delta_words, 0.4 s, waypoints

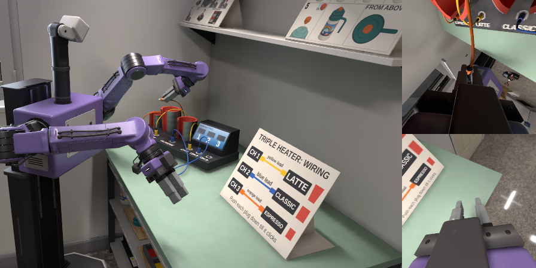R -29 498 924, 62 73 -30, -44 0 -90, 30. L -141 425 1750, -73 68 8, 31 43 -85, 14. Base. Camera 688, 2 32 95, 100 -6 0

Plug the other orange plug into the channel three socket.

R right 0 L right 91 up 27 near 96 tipaway 24 ccw 3 tipright 22 close 14 B500500500
